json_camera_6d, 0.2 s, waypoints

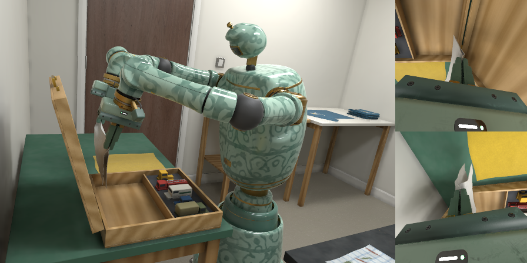R -324 -39 1015, -30 95 0, 85 27 45, 2. L -242 35 830, -42 87 27, -85 -26 -46, 2. Base. Camera 464, 12 -96 -26
{"right": {"position": [-0.324, -0.039, 1.015], "rotation": [-0.431, -0.133, 0.892, 0.850, 0.272, 0.451], "gripper": 0.002}, "left": {"position": [-0.242, 0.035, 0.830], "rotation": [0.327, 0.425, -0.844, -0.847, -0.264, -0.461], "gripper": 0.002}, "base": [0.000, 0.000, 0.000]}

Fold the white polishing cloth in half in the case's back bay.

{"right": {"position": [-0.323, -0.039, 1.015], "rotation": [-0.431, -0.133, 0.892, 0.850, 0.273, 0.451], "gripper": 0.004}, "left": {"position": [-0.242, 0.035, 0.830], "rotation": [0.328, 0.424, -0.844, -0.847, -0.264, -0.461], "gripper": 0.004}, "base": [-0.009, 0.083, 0.051]}
